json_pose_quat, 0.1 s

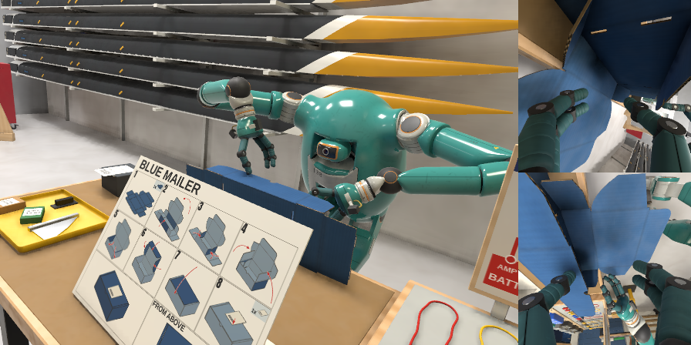R 461 -79 183, -4 43 -90, -100 1 5, 81, tips 0 -50 145, 12 48 146, -12 48 146. L 455 103 88, 48 -70 -53, 30 -44 85, 50, tips 0 36 146, 12 -31 147, -12 -30 147. Base. Camera 1250 510 465, -77 -57 -29, -62 78 10
{"right": {"position": [0.461, -0.079, 0.183], "rotation": [0.140, -0.682, 0.697, 0.171], "gripper": 0.081, "thumb": [0.000, -0.050, 0.145], "index": [0.012, 0.048, 0.146], "middle": [-0.012, 0.048, 0.146]}, "left": {"position": [0.455, 0.103, 0.088], "rotation": [0.462, 0.835, 0.262, 0.145], "gripper": 0.050, "thumb": [0.000, 0.036, 0.146], "index": [0.012, -0.031, 0.147], "middle": [-0.012, -0.030, 0.147]}, "base": [0.000, 0.000, 0.000]}

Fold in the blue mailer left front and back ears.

{"right": {"position": [0.462, -0.079, 0.181], "rotation": [0.137, -0.682, 0.697, 0.173], "middle": [-0.012, 0.049, 0.147]}, "left": {"position": [0.451, 0.105, 0.114], "rotation": [0.424, 0.853, 0.272, 0.136], "gripper": 0.039, "thumb": [0.000, 0.030, 0.146], "index": [0.012, -0.025, 0.147], "middle": [-0.012, -0.024, 0.147]}}
